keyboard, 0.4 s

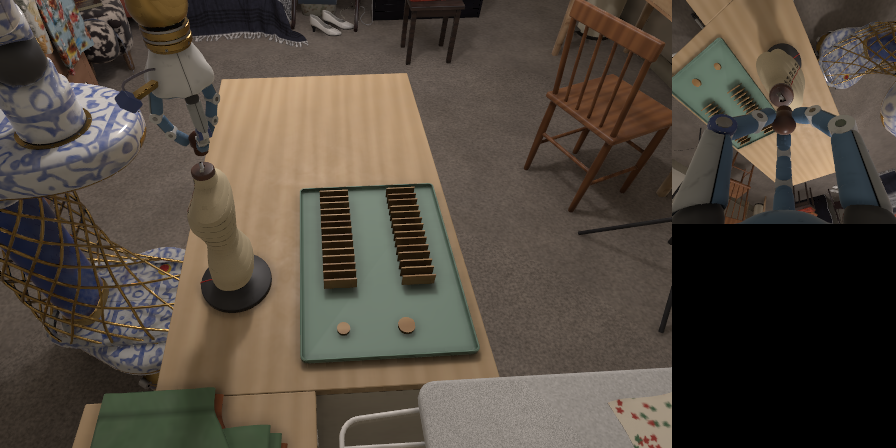R -215 424 551, 0 100 0, -53 0 84, 23, tips 0 -19 145, 17 9 146, -17 10 146. Base. Camera 803, 0 75 66, 100 0 0

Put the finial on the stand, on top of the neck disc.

> a1 f3 s8 x15
